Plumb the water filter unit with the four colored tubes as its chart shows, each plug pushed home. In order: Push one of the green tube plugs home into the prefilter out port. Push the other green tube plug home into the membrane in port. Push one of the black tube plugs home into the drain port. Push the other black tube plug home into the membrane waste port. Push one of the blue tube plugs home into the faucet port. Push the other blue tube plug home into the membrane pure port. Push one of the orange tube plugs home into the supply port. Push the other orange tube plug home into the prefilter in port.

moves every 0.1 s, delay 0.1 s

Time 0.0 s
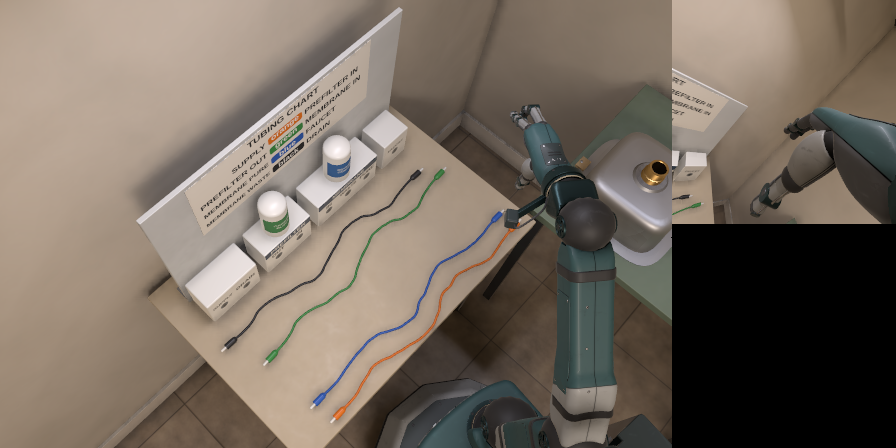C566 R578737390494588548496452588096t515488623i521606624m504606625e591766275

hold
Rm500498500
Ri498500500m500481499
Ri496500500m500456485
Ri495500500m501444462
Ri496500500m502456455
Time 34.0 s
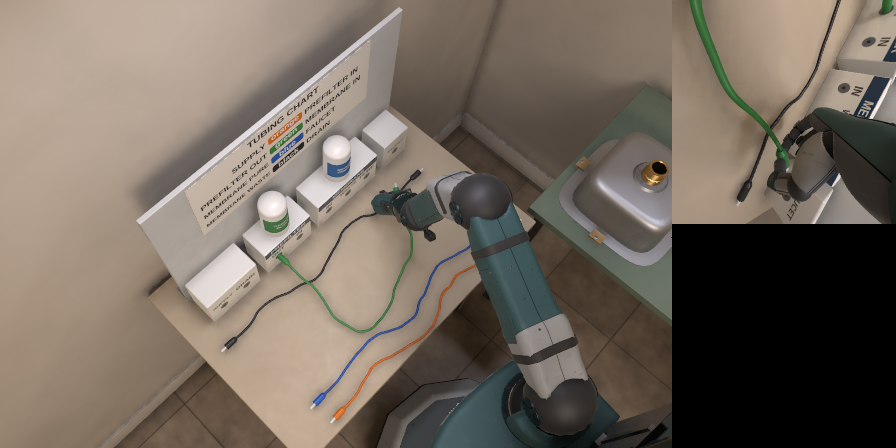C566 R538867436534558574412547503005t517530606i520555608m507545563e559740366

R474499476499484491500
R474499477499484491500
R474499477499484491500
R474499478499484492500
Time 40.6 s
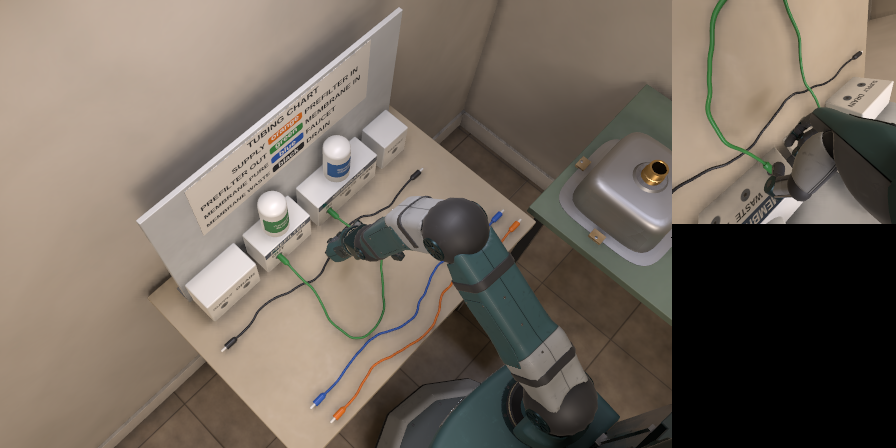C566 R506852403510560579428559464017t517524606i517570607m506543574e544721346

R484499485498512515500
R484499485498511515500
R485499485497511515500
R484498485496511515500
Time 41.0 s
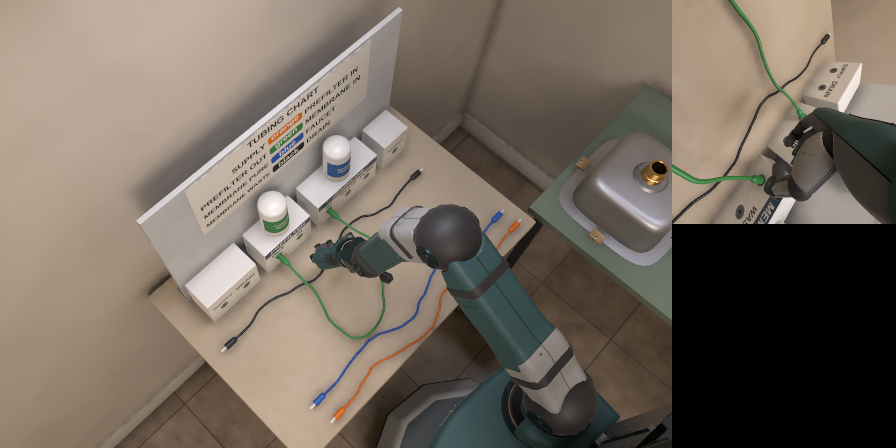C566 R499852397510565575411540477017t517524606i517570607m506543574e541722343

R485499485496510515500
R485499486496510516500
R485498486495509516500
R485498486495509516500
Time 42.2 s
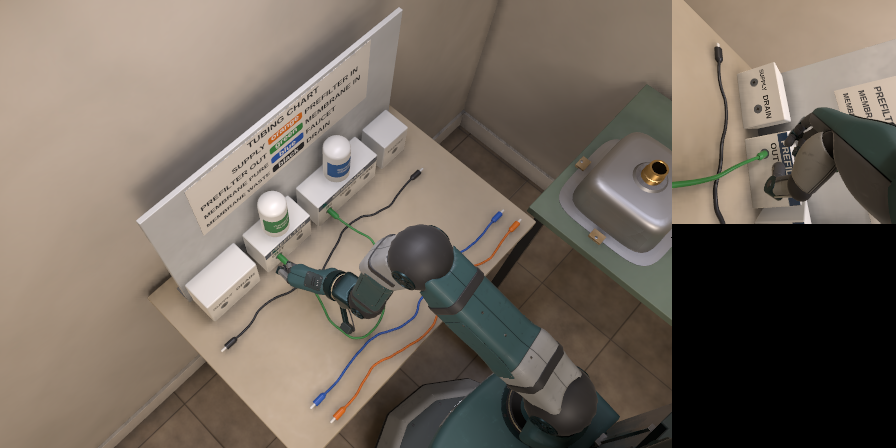C566 R480851378484582555406471516017t517524606i517570607m506543574e531727337

R487501486489505514500
R486501486488505514500
R486501486488505514500
R486501486487505513500
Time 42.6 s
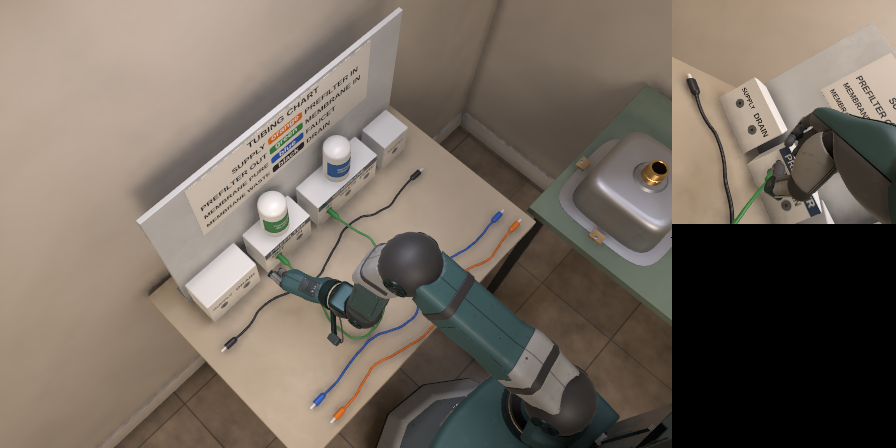C566 R473851372470585543416455530017t517524606i517570607m506543574e527731336

R485501487486505512500
R485502486485504511500
R485503486485504510500
R485504487484504509500
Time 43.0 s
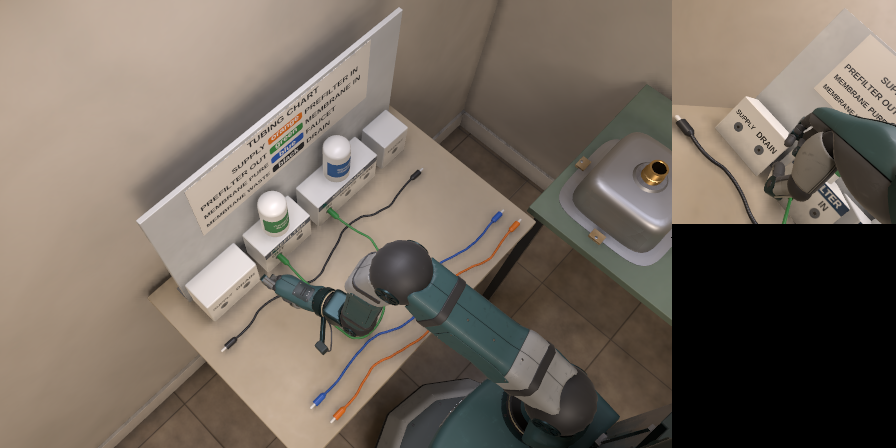C566 R466852366456586527428449546017t517524606i517570607m506543574e524734334

R485505487483505507500
R486505486482505504500
R486505487482505502500
R485506488482505500500
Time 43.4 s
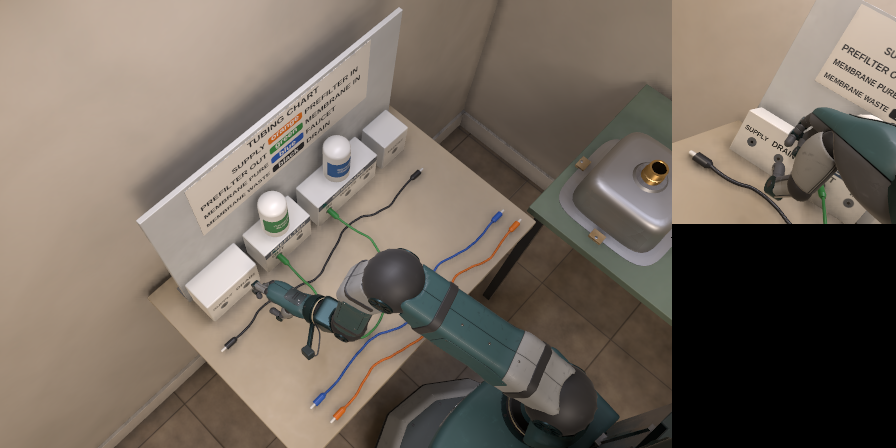C566 R460854359449585509437455563017t517524606i517570607m506543574e522736331

R485507488482505499500
R485507488482506499500
R485508487482507499500
R485514488483507498500
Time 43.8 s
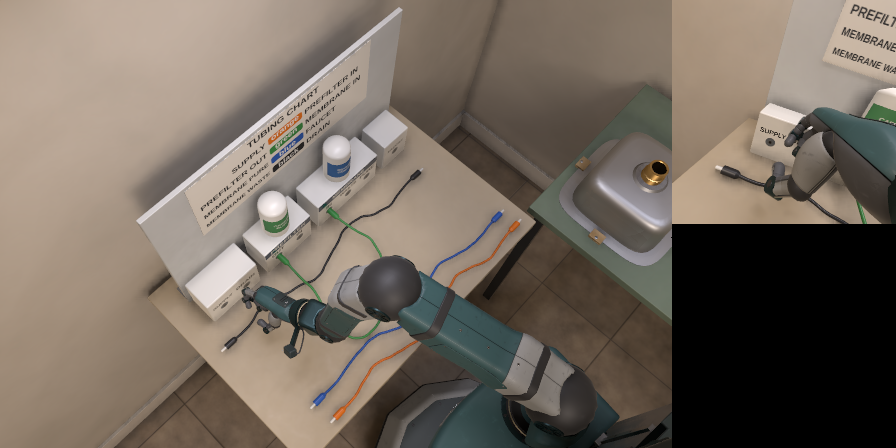C566 R453857354448585490443474578017t517524606i517570607m506543574e520736328

R484523489484507498500
R485527491487506498500
R489524494491504498500
R494515497495502499500
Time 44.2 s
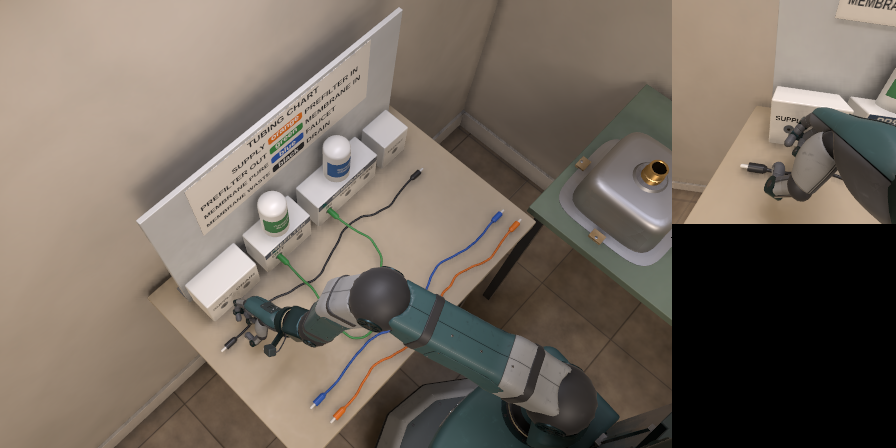C566 R446866348449582475450495587017t517524606i517570607m506543574e516742326

R498506499
hold
hold
hold
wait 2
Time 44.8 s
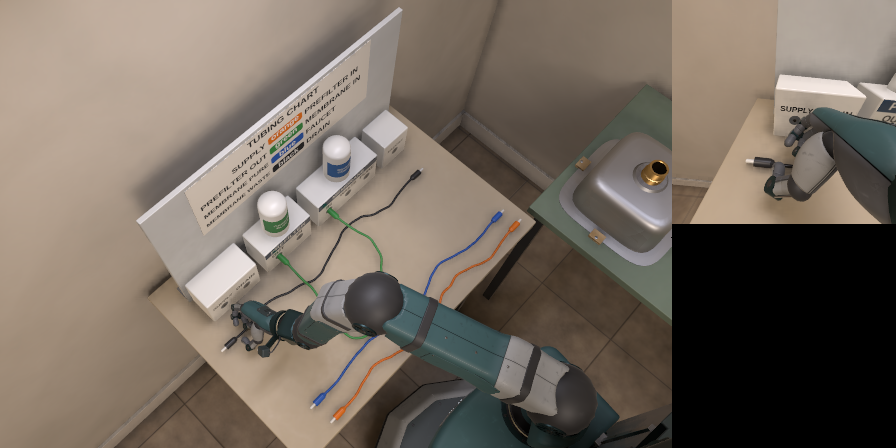C566 R444870347449582473452500588017t517524606i517570607m506543574e515746326

R496506497t500505500i500495500
R491513495499499501500
R489517494
R491516495500499501500i500495500
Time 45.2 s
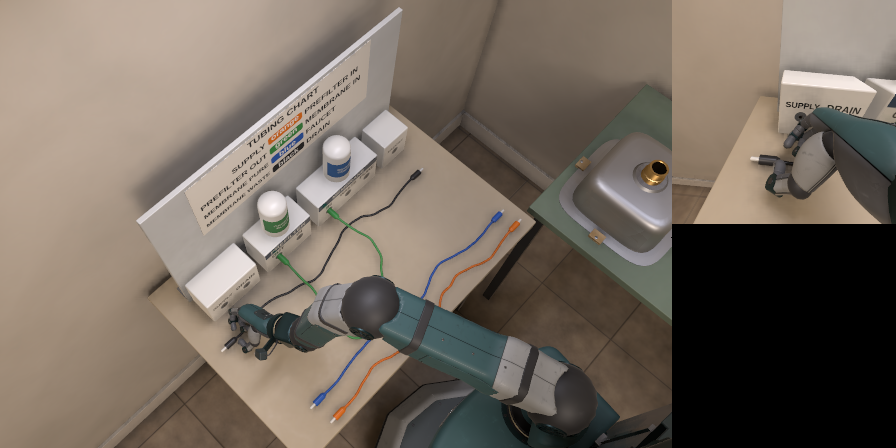C566 R442873346449581472452500587012t517528606i517566608m506543574e514749325

R493513496t500501500i500495500
R494509497500499500500t500501500
R497505498t500503500i500495500
Rt500503500i500495500
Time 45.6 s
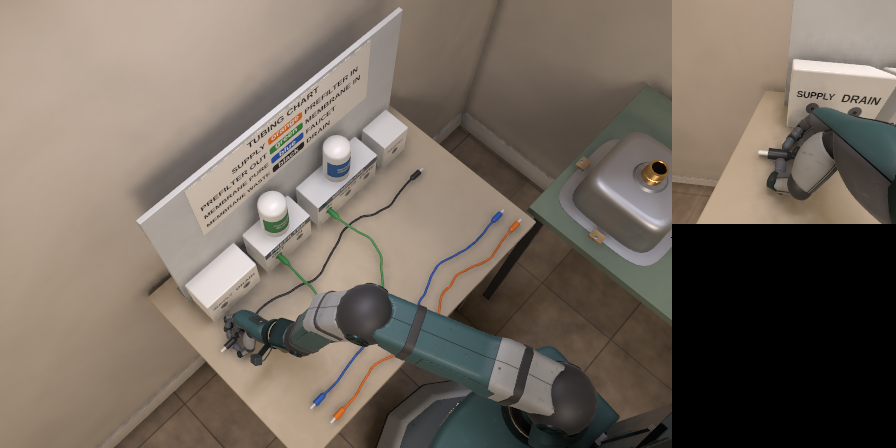C566 R439878344449581471450500587007t517530606i518562608m506543574e512755324

Rt500504500i500495500
Rt500501500i500499500
R500501500t501505497i501493496m500501499
Rt502511494i503488493m500500497
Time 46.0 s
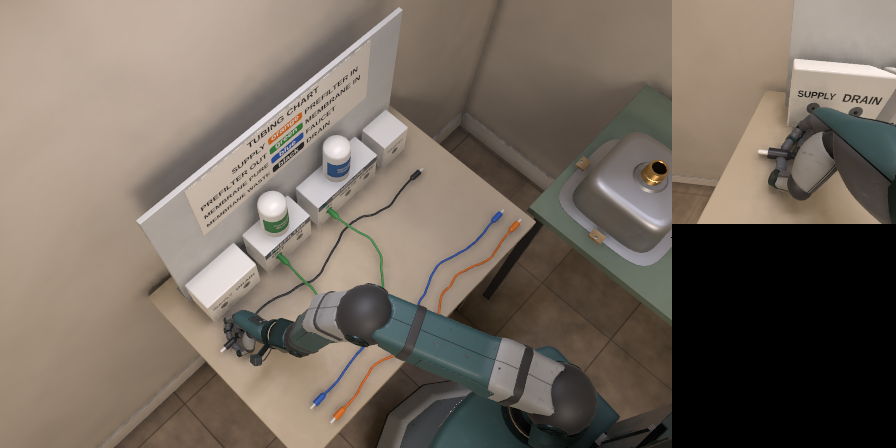C566 R439878344449581471450500587004t517532607i518559609m506543574e512756324

Rt502516491i503484490
Rm500500497
Rm500500497
R500498500m500500497
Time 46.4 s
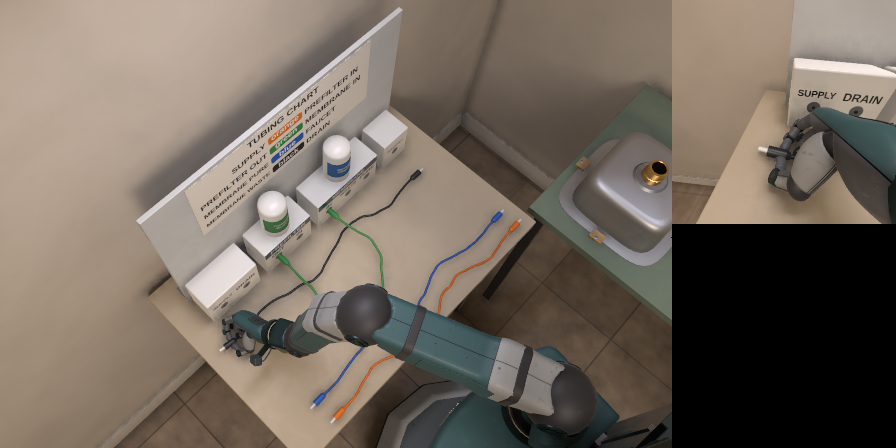C566 R439879344449581471450500587003t518533607i520557607m506543570e512756324

R501489500497503500500t501516491m500500497
R502481501493506500500m501500497
R504478504490509499500
R506481505489511499500m500500497
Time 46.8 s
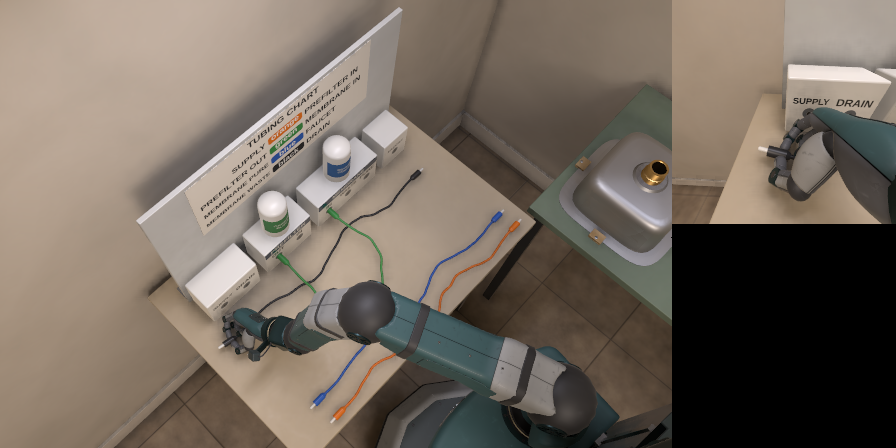C566 R439873344447579468455506589002t518533607i520557607m506543567e513752324

R508487507488512499500
R510493508487513499500
R512497508487514499500m500501498
R512498509487514499500
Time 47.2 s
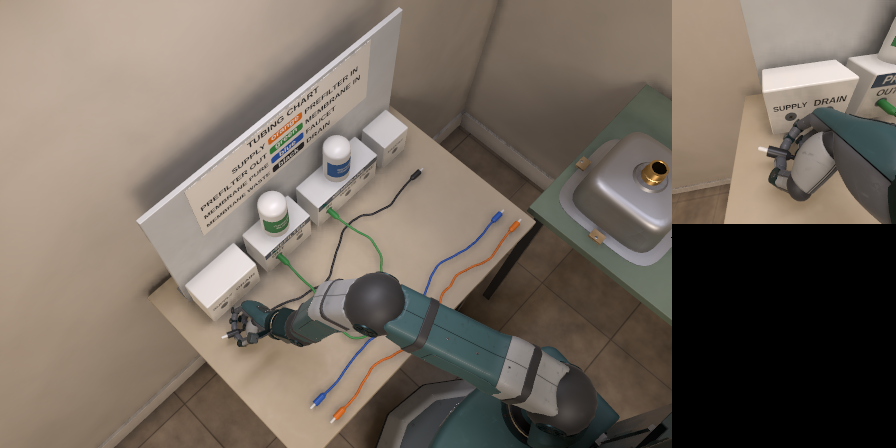C566 R443868347442573465473524593002t518533607i520557607m506543564e515744325

R512498509488514498500
R512499509488514498500
R512499509488515499500
R512499509488515499500
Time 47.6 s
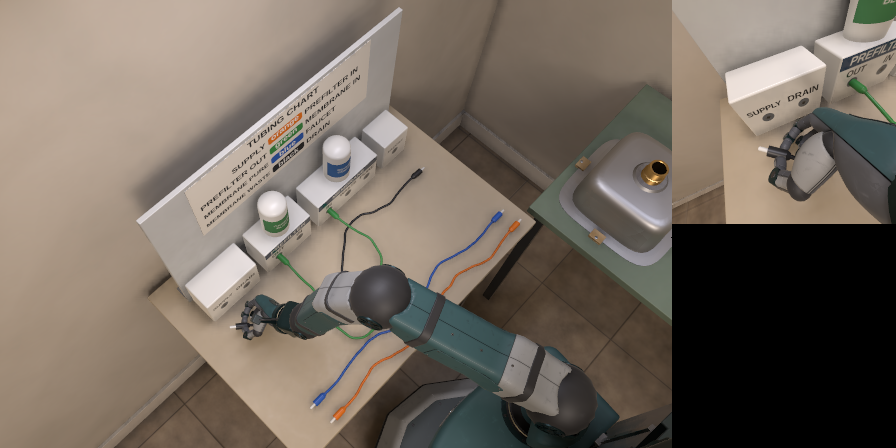C566 R448867350435568465494541591003t518533607i520557607m506544563e517741327

R512499508489515499500
R512499508489515498500
R512498509489516498500
R512498509490516498500
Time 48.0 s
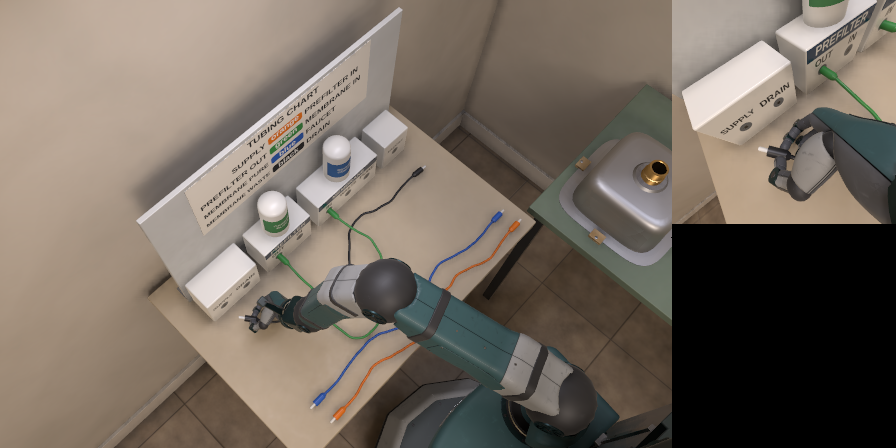C566 R453867354429563470515556582003t518533607i520557607m506544563e519739328

R512499508490516498500
R511500508490516498500
R508500509491515499500
R506501510492514499500
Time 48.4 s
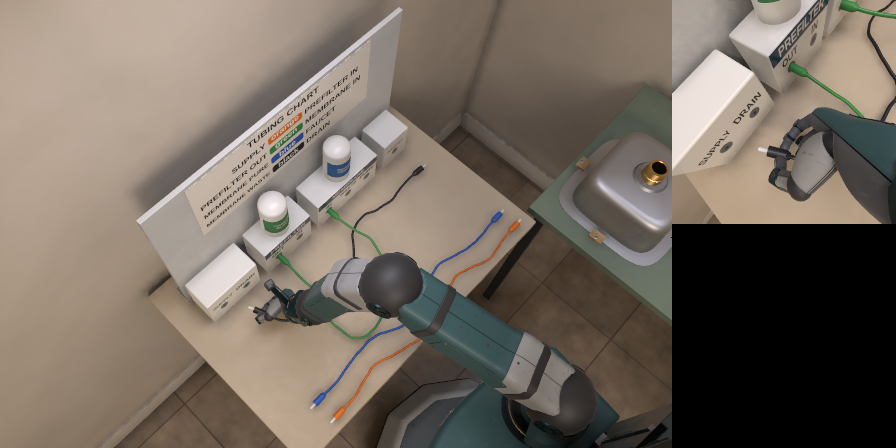C566 R457866358424561478534567566003t518533607i520557607m506544563e521736330

R503503511493513498500
R500504512493513498500
R495503514495510499500
R492501514498506499500
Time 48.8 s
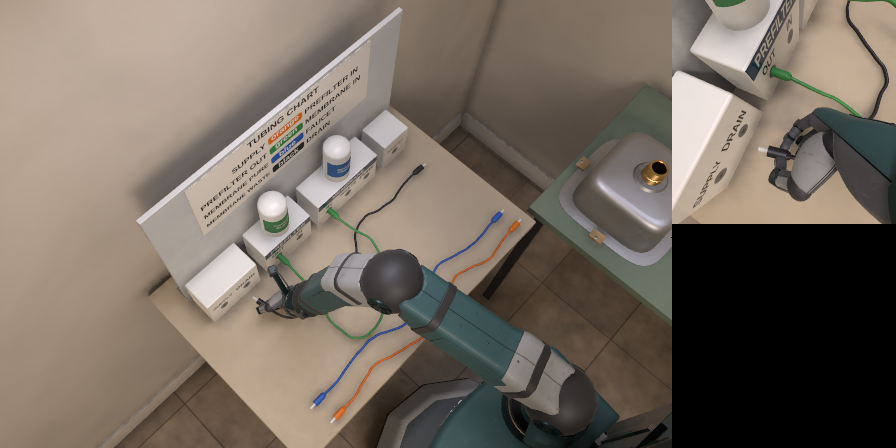C566 R458868363421560487547572551003t518533607i520557607m506544563e521737332

R494501509
R498500504
hold
R500499500500500500500
R500500500
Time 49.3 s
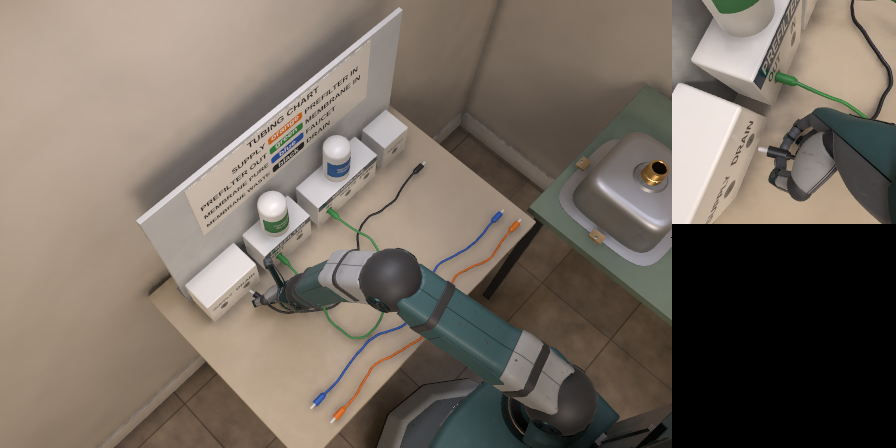C566 R456868366421560489549573548003t518533607i520557607m506544563e521739333

hold
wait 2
R499500501499502500500
R498500502498504500500
R498499502498504500500
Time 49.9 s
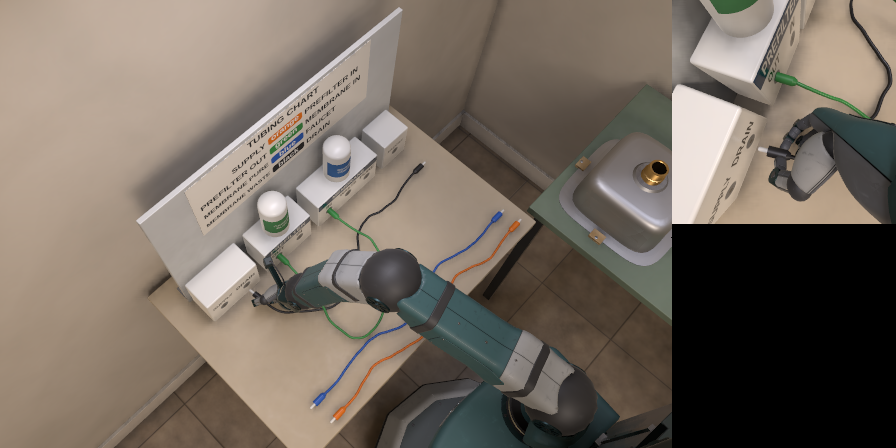C566 R455868366421560490550573546003t518533607i520557607m506544563e521739333

R498499502498504499500
R498499502498504499500
R498500503498505499500
R498500503498505499500
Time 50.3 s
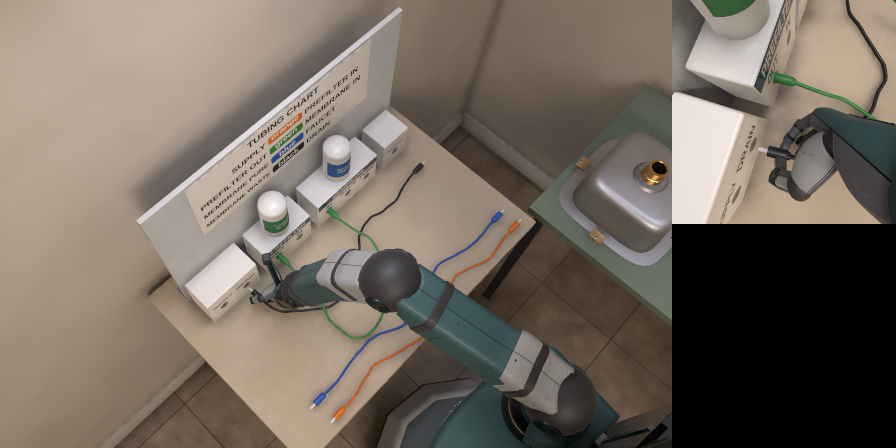C566 R454868367421561492553574541003t518533607i520557607m506544563e521740333

R497500503498504500500
R497500503499503500500
R496500504
R495499505
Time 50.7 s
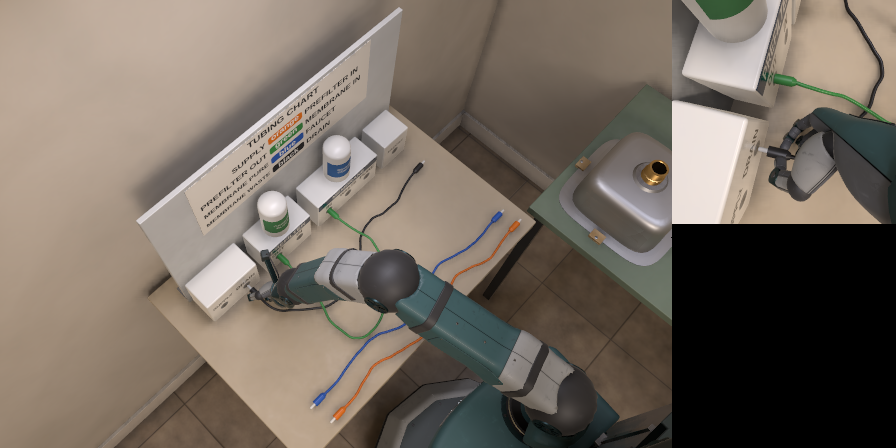C566 R453868369421561495555575536003t518533607i520557607m506544563e521741333

R495499504
R497499503
hold
hold
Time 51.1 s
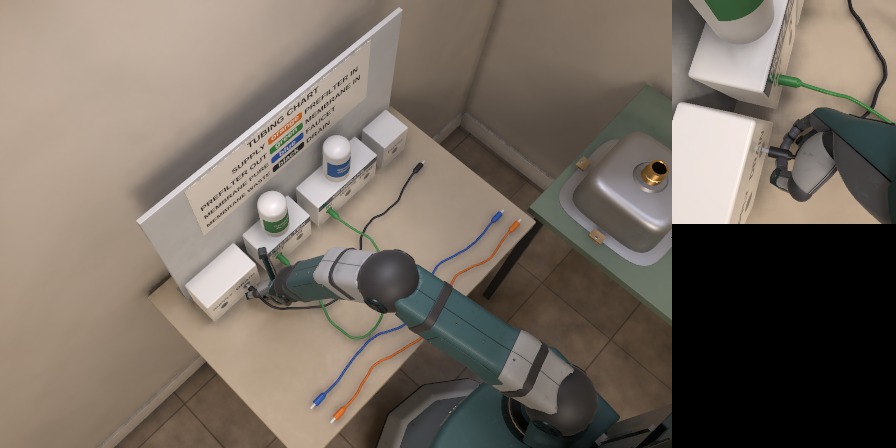C566 R452868370421561495556575536002t516534606i520558608m506544563e521742333

R498499501500500500500
hold
hold
Rt505522485i503479485m500501500
R497499502t506528480i504474479
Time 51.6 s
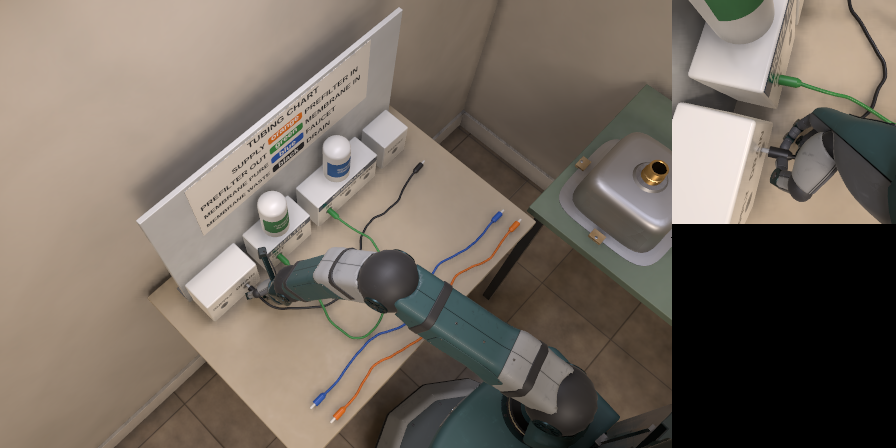C566 R452868370421561495556575536002t516534606i520558608m506544563e520742334

R496499502t506528479
R496499503501499500500t506529479i506473479
R494499504501498501500
R493499505502498502500
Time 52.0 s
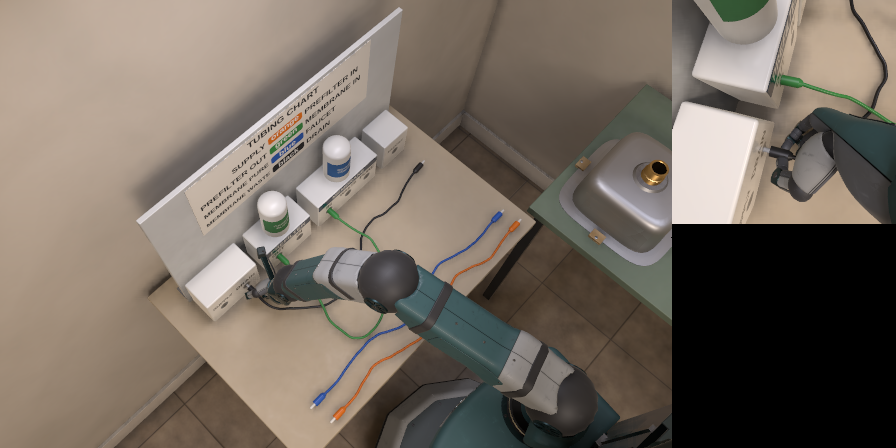C566 R451868370421561495555575537002t516535606i518558608m506545563e520742334

R491498506502498502500
R491497507503497502500i507472477
R489497509503497502500
R487496510502498502500
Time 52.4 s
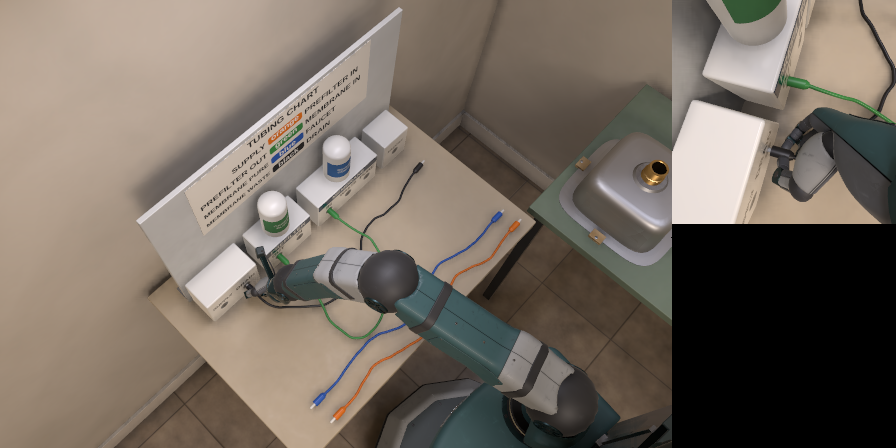C566 R450868371420560494552575541001t515536606i518558608m506545563e520743334

R485495510
R485494510501500502500
R486495509
hold
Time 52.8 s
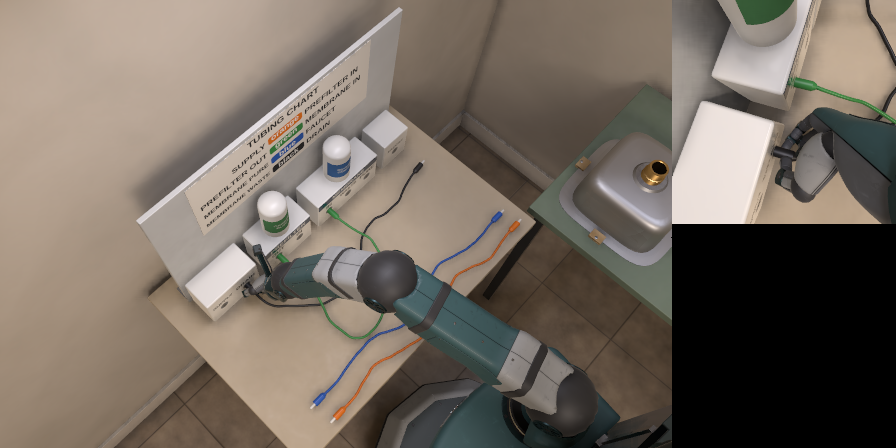C566 R449868373420559494552575541000t512537605i518559608m506545563e520744334

hold
R494497504t505514492i503483490
R498499501500500501500t501500500i500499500
R499499499t500498500i500502500
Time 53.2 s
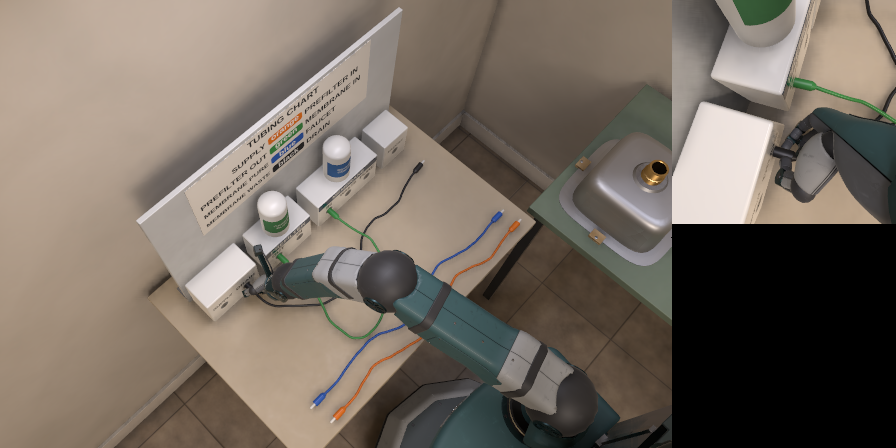C566 R449868373419559494552575541001t512536605i519559609m506545563e520744334

R500500499500499500500t500496500i499504500
R501500499t500490500i498510499m500499503
R504498499t502487502i498511499m500499507
R511491500500501500500t504490502i499507499m500498507
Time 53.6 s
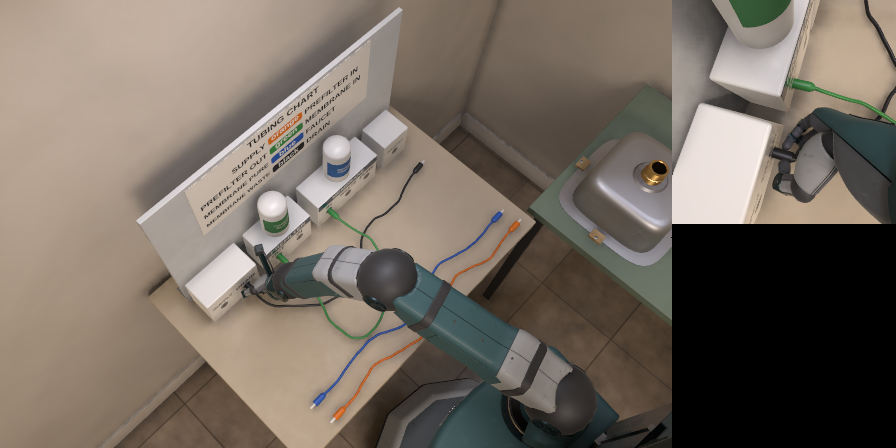C566 R449867373419559494552575541011t512529605i517566608m506545564e520743335

R520485498501500500500t504497501m500499507
R527477490503495501500t503501500i500499500m500500505
R530472482506490501500
R530474483509487502500m500500502
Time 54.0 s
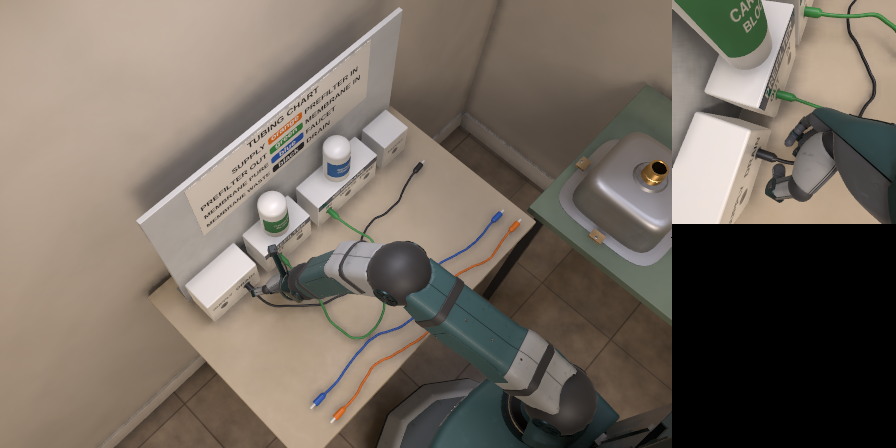C566 R459860370419559493549574546018t516524607i517570608m506543573e524734334

R529480491511486502500m500500501
R526488504512487502500t501500500
R523495516514488501500
R522499522515489501500
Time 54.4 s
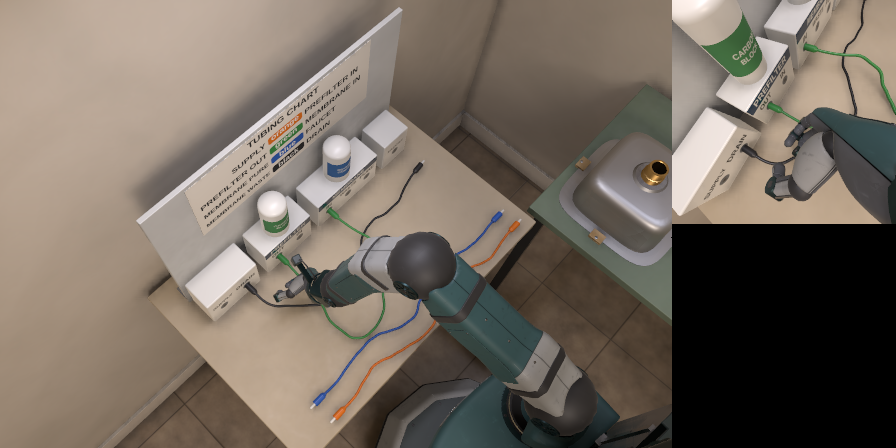C566 R471852368420558487536565567018t517524607i517570608m506543574e531723333

R522499524515490500500
R522499524515490499500
R522499523516490498500
R522498523516491498500
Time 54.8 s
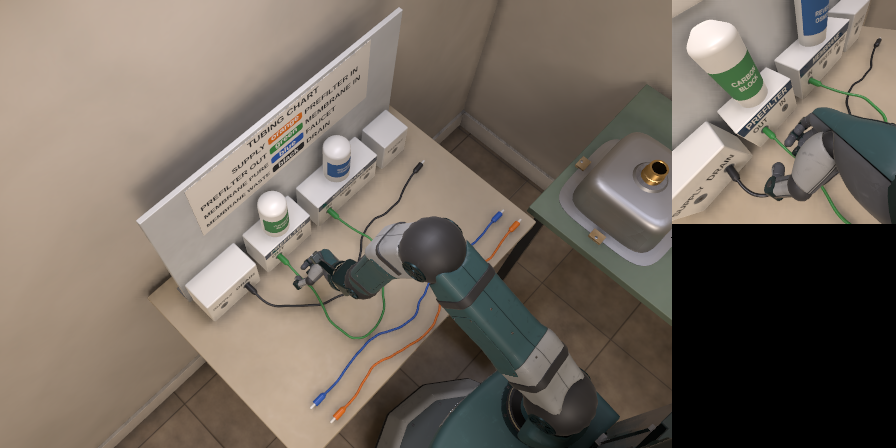C566 R480852378423562488525547585018t517524607i517570608m506543574e535724339

R521498523516492497500
R521499522516492496500
R521499522517493496500
R521498522517493495500
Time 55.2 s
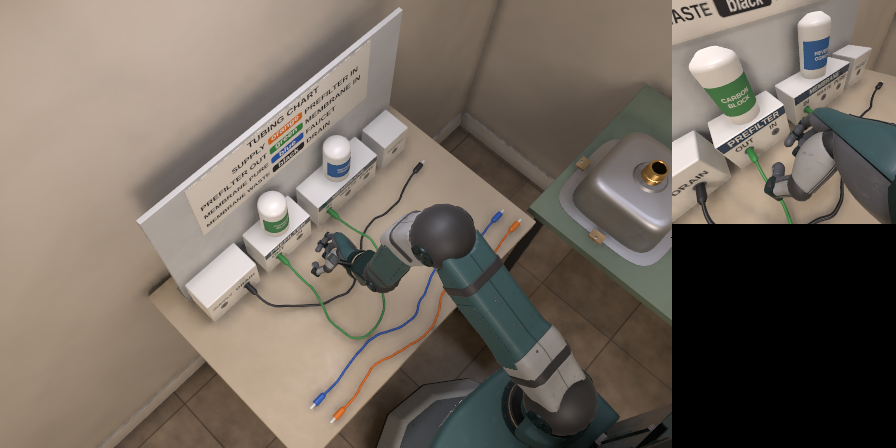C566 R489851387427568494515524596018t517524607i517570608m506543574e540725345

R520498521516493494500
R520499521516494494500
R520499521516494493500
R520499521516495492500
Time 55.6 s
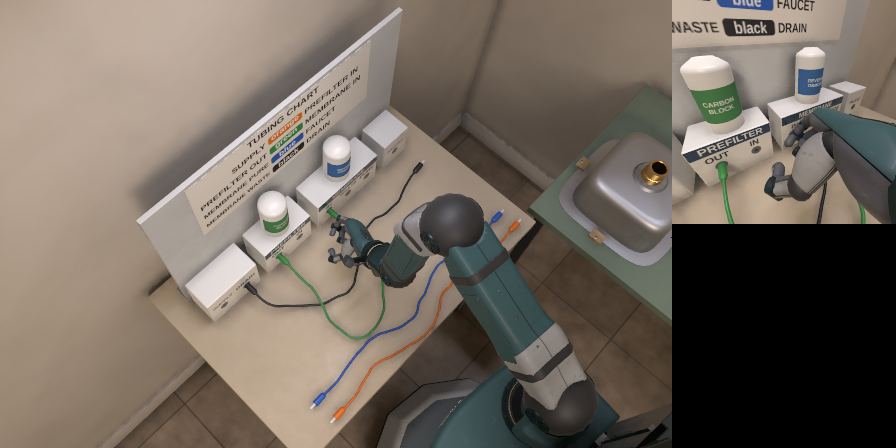C566 R498851397434575505506499600018t517524607i517570608m506543574e544727351

R520499520515495492500
R520499520515495491500
R519499520515495490500
R519500520515496489500
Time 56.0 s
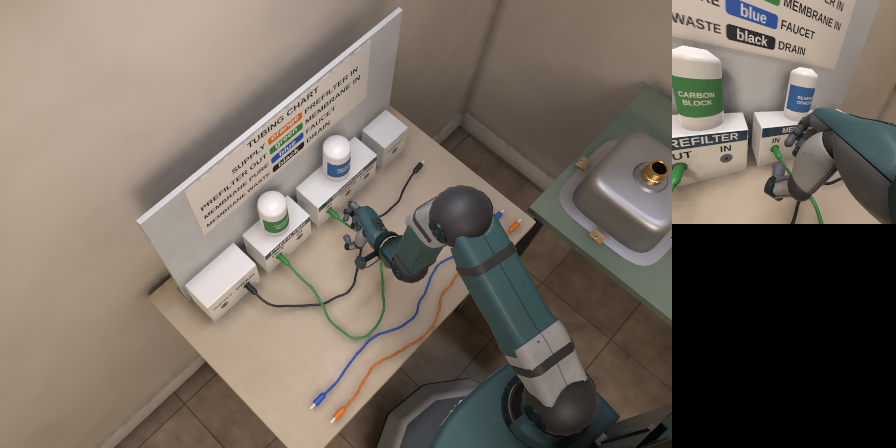C566 R507851406444581518496476597018t517524607i517570608m506543574e548730355

R519501520514496489500
R519500520513496488500
R519500521513497487500
R520501521512497487500
